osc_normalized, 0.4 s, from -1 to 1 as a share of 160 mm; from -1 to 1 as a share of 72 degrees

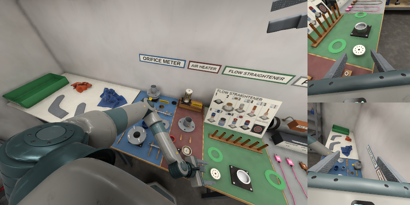R 595 -45 738, 11 92 -37, 97 -2 23, 128. L 399 -162 62, 46 -66 -60, -82 -57 -1, 82. Base. Camera 125 41 768, 59 37 -71, 53 -85 0

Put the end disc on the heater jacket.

[0.000, 0.002, 0.000, 0.000, 0.000, 0.000, -1.00, 0.108, -0.152, -0.131, 0.001, 0.001, 0.007, -0.28, 0.000, 0.000, 0.000]
